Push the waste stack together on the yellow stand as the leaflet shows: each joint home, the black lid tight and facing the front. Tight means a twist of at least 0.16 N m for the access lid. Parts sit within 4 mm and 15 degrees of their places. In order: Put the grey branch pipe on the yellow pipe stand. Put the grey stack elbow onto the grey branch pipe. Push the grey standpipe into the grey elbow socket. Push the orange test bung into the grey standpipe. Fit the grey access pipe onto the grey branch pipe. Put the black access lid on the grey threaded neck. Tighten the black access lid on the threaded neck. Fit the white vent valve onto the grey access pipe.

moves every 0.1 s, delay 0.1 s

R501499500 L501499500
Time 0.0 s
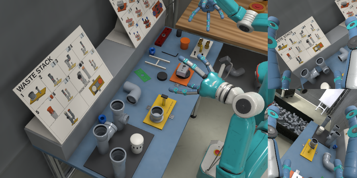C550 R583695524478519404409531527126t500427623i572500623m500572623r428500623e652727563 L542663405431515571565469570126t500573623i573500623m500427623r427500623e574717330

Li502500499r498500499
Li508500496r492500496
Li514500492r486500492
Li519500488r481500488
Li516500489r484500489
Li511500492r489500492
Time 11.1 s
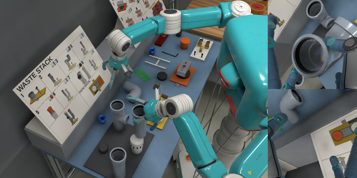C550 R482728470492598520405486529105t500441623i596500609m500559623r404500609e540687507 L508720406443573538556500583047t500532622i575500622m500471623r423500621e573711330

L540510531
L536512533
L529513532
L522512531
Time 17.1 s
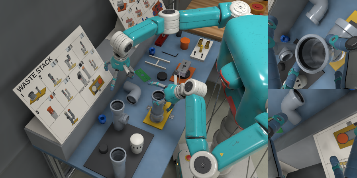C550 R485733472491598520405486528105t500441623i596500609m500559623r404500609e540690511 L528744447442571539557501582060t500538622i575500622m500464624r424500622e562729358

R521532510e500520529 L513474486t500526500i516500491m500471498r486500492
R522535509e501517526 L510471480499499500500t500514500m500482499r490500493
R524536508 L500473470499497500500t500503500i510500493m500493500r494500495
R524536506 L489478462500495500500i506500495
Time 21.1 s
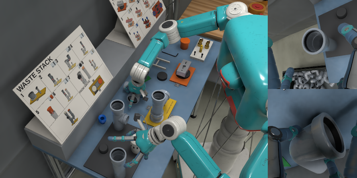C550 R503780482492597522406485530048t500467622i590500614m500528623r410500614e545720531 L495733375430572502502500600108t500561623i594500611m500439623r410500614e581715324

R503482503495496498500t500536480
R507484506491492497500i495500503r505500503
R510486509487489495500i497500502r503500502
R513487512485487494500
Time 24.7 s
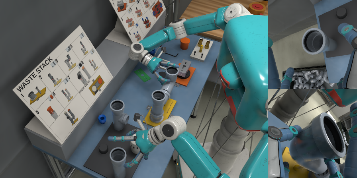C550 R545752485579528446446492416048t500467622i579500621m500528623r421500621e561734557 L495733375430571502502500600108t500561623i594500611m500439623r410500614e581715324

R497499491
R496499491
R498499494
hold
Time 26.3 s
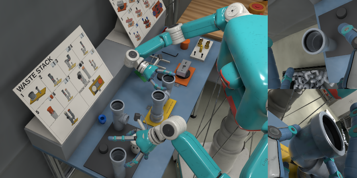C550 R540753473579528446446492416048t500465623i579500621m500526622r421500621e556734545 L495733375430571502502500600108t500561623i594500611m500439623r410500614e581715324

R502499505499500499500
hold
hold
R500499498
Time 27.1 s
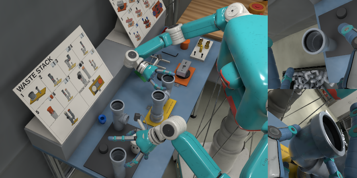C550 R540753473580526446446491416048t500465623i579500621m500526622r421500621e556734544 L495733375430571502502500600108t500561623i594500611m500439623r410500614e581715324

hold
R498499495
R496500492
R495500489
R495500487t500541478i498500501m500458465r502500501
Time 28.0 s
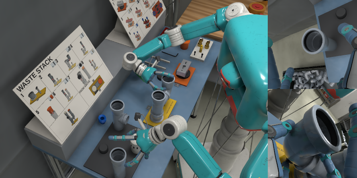C550 R539753470581526448448492415048t500454622i578500621m500515619r422500621e554733540 L496733375430571502502500600108t500561623i594500611m500439623r410500614e581715324

R499501499m500467470
R502500505
R505500510
R506499513t500547480m500463465
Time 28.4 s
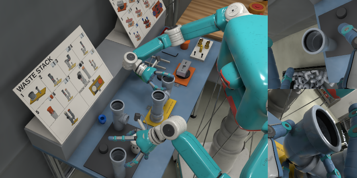C550 R539753471581526447447492416048t500456622i577500621m500517620r422500621e554733541 L495733375430571502502500600108t500561623i594500611m500439623r410500614e581715324

R505499510t500542481
Rt500536482m500454460
hold
hold
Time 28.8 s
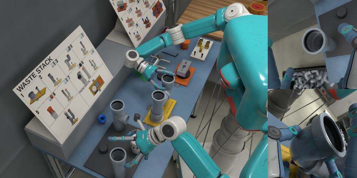C550 R540753473580526445445491417047t500467622i577500621m500527623r423500621e556734545 L495733374430572502502499600108t500561623i594500611m500439623r410500614e581715324

R501498501
hold
Rt500534483m500452457
Rm500453458
R501498500
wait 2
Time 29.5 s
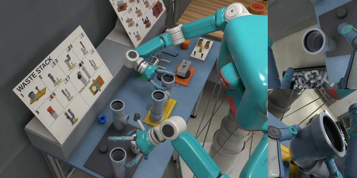C550 R540753473580526446446492416047t500466622i577500621m500527623r423500621e556734545 L495733375430572502502500600108t500561623i594500611m500439623r410500614e581715324

hold
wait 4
R501499503500500500500t500529488m500458469 L495509500t500497500m500504500r494500494
R502499505500500499500t500512497m500481492 L488521500t500488500m500512500
R502499505501500499500t500499500m500499500 L484527501m500512500
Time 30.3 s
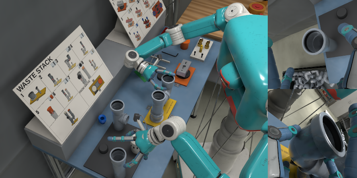C550 R540753473580526446446492416048t500466622i577500621m500527623r423500621e556734544 L494734375430571502502500600107t500560623i594500611m500439623r410500614e581716325

R501499504t500497500m500501500 L483525501499500501500t500491500m500512500
R499497504500500500500t500496500m500501500 L488518501t500495500m500512500
R497494505499500501500t500495500m500500499 L493510500t500497500m500512500
R493490507t500488501i509500495m500513499r491500495 L497504500t500496500m500512500
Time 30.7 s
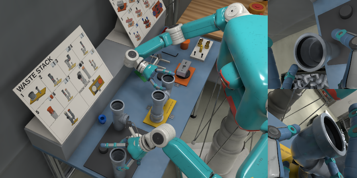C550 R540753474580526446446492416055t500464622i577500621m500532624r423500621e556734545 L487746375430571502502500600082t500548623i594500611m500453623r408500612e579721328

R491488508t500481501i513500492m500524498r487500492 Lt500494500m500512500
R492488506t500476501i514500491m500532498r486500491 Lt500491500m500512500
R494490505t500484500i511500492m500520499r489500492 Lt500488500m500512500
R497494503t500494500i507500494m500509500r493500494 Lt500488500m500511500
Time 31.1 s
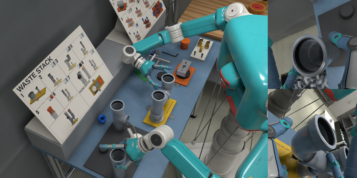C550 R536749477580526445446491417093t500446624i588500615m500552623r412500615e554731545 L486747375430571501502500600062t500542623i594500611m500467623r408500612e579721329

R499497501t500500499i505500496r495500496 Lt500491500m500502500
Lt500487496i501500499m500522491r497500498
Ri503500497r497500497 Lt500474488i499500501m500540474r499500500
L501497500t500465479i496500503m500550458r503500502
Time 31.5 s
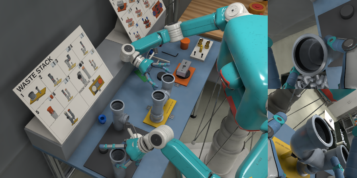C550 R535747478580526445446491417108t500440623i594500611m500561623r406500611e554730545 L486747375430571501502500600051t500534624i594500611m500470624r408500612e579721329

R501499501501504500500i502500498r498500498 L501492500i495500504m500548461r506500504
R501498502502508499500i503500497r497500497 L501484500500501500500t500464480i494500504m500548461r506500504
R501497504504512499500 L501476501500502500500i494500504r503500502
R500497505505515499500 L502470503500505500500
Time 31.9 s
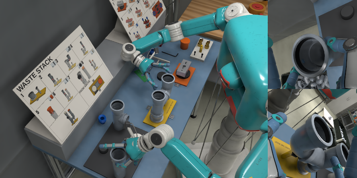C550 R535747478577526441441493420108t500440623i594500611m500561623r406500611e555731548 L486744374430571502503501600048t500533622i589500615m500472623r414500617e579720329

R499496508505518499500 L507465508500511500500i494500503r499500499
R498495510505519499500 L512461515500517500500
R498495512505519499500 L516461522500519500500i494500503
R497495513506519498500 L519464528500519500500i494500503
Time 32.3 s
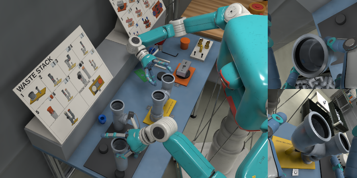C550 R534746481560531426423500436108t500440623i594500611m500561623r406500611e562732560 L489730378431571512518501598048t500533622i582500619m500472623r418500620e578712326

R496494514506520498500e520493531 L521467531500518500500
R496493515505520499500e520491530 L523470533500517500500
R495492516505519499500 L525471534500516500500
R495493517506519498500 L525473535500515500500
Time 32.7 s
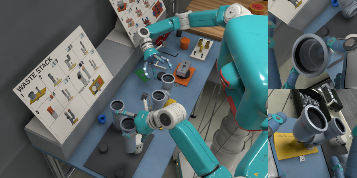C550 R531745486538537415408506462108t500440623i594500611m500561623r406500611e570730573 L497717392437571530543501590048t500533622i577500621m500472623r419500620e575706326

R494492519506519498500 L525475536500513500500
R494492519505519499500 L526477537500512500500
R494492520505519499500 L527478538500511500500
R493492521506520499500 L527480538500510500500e482494519
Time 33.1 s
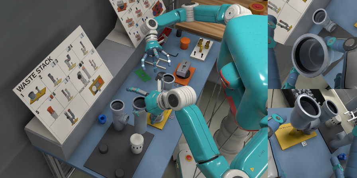C550 R528742494514544411401510489108t500440623i594500611m500561623r406500611e579725583 L508706408444571542561501580048t500533622i576500622m500472623r419500620e570701330

R492491522506519499500 L527482539500509500500
R492491523505519499500 L527483539500509500500
R492491524505519499500 L528485540500508500500
R492491524506519498500 L528487541500507500500
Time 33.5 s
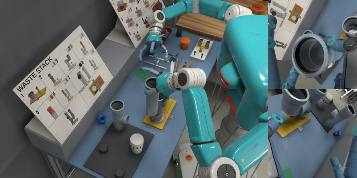C550 R524739503489551415403512519108t500440623i594500611m500561623r406500611e587716592 L519699425450571549571501570048t500533622i576500622m500472623r419500620e562698339

R491491525506519498500 L527490541500506500500
R490491526506520499500e515465512 L526492540500506500500
R490491527505519499500e513465509 L524495538500505500500
R490491526505519499500 L520498534501505500500
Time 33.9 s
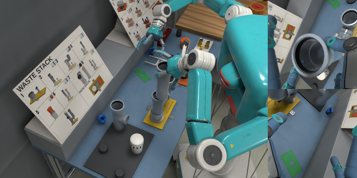C550 R519736514467559426413511547108t500440623i594500611m500561623r406500611e594703597 L530695442455571554578501563048t500533622i576500622m500472623r419500620e554693352

R491493523506519499500 L514502526501504500500
R493494519506520499500 L509504519500503501500
R496496512506519498500 L505503510
R498497507506519498500
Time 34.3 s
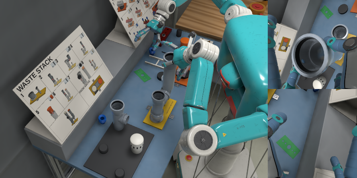C550 R514734525450565443430507571108t500440623i594500611m500561623r406500611e598690599 L537696454458571556581501559048t500533622i576500622m500472623r419500620e550692361

R499498503505518499500
R500498501504516499500
R501497500503512499500
R501498500502509500500
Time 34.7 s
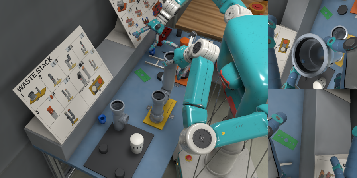C550 R513733527439570463450502587108t500440623i594500611m500561623r406500611e596689599 L537696455458571557581502558048t500533622i576500622m500472623r419500620e550692362

R500498500501505500500
R501499500501502500500
hold
R501499500
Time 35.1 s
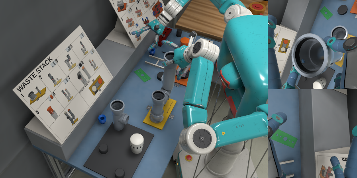C550 R513733527437571470458500591108t500440623i594500611m500561623r406500611e594691598 L537696455458571557581502558048t500533622i576500622m500472623r419500620e550692362

L501499502
L502500511
L504502522
L505504533501500500500t500465481i499500500m500548460
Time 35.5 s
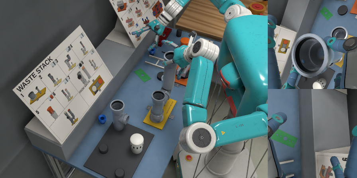C550 R513733527437571470458500591108t500440623i594500611m500561623r406500611e594691598 L537697457458571557581501558048t500533622i576500622m500472623r419500620e550692364

L506506537
L505506530
L504507519
L502507508
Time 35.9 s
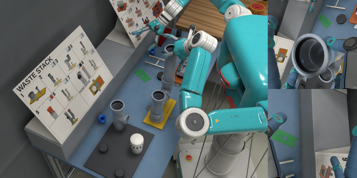C550 R513733527437571470458500591108t500440623i594500611m500561623r406500611e594691598 L539699471458571557581501558048t500533622i575500622m500472622r419500620e547691376

L501507502
L501508500501500500500
L502509500
L501506500
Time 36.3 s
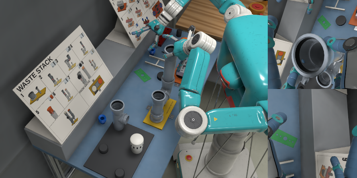C550 R513733527437571470458500591108t500440623i594500611m500561623r406500611e594691598 L539703473458570557581501558048t500533622i575500622m500472622r419500620e547693378

hold
L501499500
hold
L501500499
L501505500
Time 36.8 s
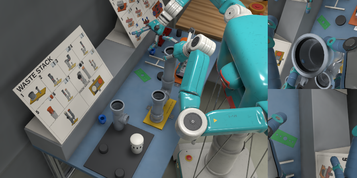C550 R513733527437571470458500591108t500440623i594500611m500561623r406500611e594691598 L539705473458570558581501558048t500533622i575500622m500472622r419500620e547694377

L501511500
L501514500
L501514500
L502513500
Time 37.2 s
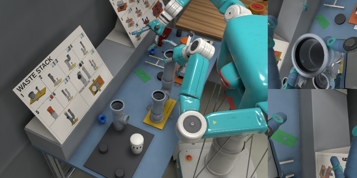C550 R513733527437571470458500591108t500440623i594500611m500561623r406500611e594691598 L539710473458570557581501558048t500533622i575500622m500472622r419500620e548697377

L502512500
L501510500
L501511500
L501512500
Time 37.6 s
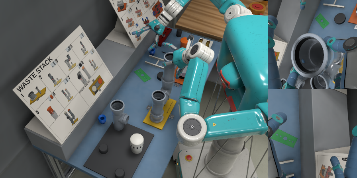C550 R514733527436571470458500591108t500440623i594500611m500561623r406500611e594691598 L539714473457569558581501558047t500533622i575500622m500472622r419500620e548700376

L501514500t500464480m500548462
L501513500
L501512500
L501508500e501506503
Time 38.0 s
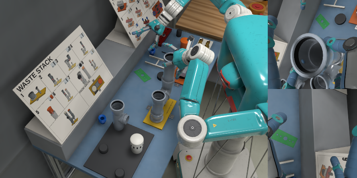C550 R514733527436571470458500591108t500440623i594500611m500561623r406500611e594691598 L539714473457568559581501558047t500532622i575500622m500471622r419500620e548701375

L501503500
L501498500
L501495500
L501495501
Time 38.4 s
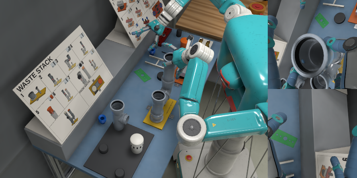C550 R513733527437571470458500591108t500440623i594500611m500561623r406500611e594691598 L539714473458570558581500558047t500532622i575500622m500471623r419500620e548701376

L502495501
hold
hold
L501498500500500500500
hold
hold
hold
L501499500
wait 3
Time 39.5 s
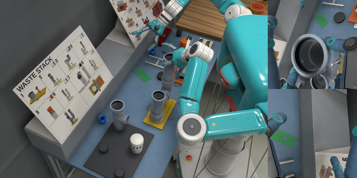C550 R513733527437571470458500591108t500440623i594500611m500561623r406500611e594691598 L539714473458571557581501558047t500532622i575500622m500471623r419500620e548700376

L501498500t500466482m500547464
L502497501t500482494m500528488r498500499
L502496501500501501500t500501500m500501500r499500500
L502495501t500502500m500499500
L502495501500501501500t500503500m500498500
L503493499500500500500t500503500m500498500
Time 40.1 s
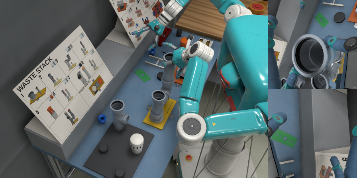C550 R513733527437571470458500591108t500440623i594500611m500561623r406500611e594691598 L539713473458571557582501558053t500535622i575500622m500468624r418500620e548700376

L504490496t500509500i507500497m500490499r495500497
L507484492501499500500t500520500i511500494m500480498r491500494
L509479488t500526500i515500492m500471497r492500495
L510475481500500499500t500519501i514500491m500477499r495500496
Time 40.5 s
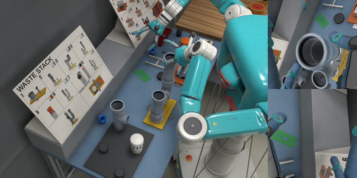C550 R513733527437571470458500591108t500440623i594500611m500561623r406500611e594691598 L541708471458570558581501558080t500548623i582500618m500455623r413500616e548698375

L509473475500502499500t500508500i511500492m500488500r495500496
L503482464500503500500m500498500r494500495
L496494455500503500500i503500497r494500495
L491503451500502499500i503500497
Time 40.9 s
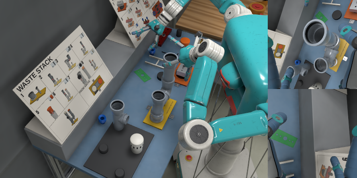C550 R513733527437571470458500591108t500440623i594500611m500561623r406500611e594691598 L543700458460570559583500556109t500561623i593500612m500438623r407500612e549693366

L489507452500502499500
L489510453e526521455
L489511453500501500500r499500499e530520456
L488513453500501500500
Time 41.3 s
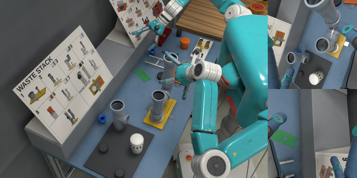C550 R513733527437571470458500591108t500440623i594500611m500561623r406500611e594691598 L539703437462570560584499554108t500561623i592500612m500439623r404500609e559700345

L488513454500501500500
L488514454499501499500
L488514455
L489513459500501500500
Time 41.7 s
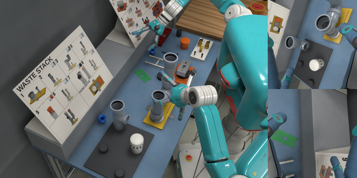C550 R513733527437571470458500591108t500440623i594500611m500561623r406500611e594691598 L533710417464571560585499552108t500561623i592500612m500439623r404500608e574706327

L490511465
L492509473
L495507480
L498503489
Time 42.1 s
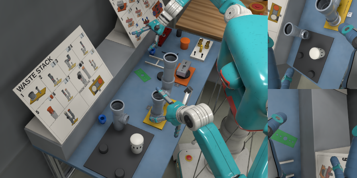C550 R513733527437571470458500591108t500440623i594500611m500561623r406500611e594691598 L530715403464571561586499552108t500561623i592500612m500439623r404500608e586709319

hold
hold
hold
L501499500500501500500
B499500499
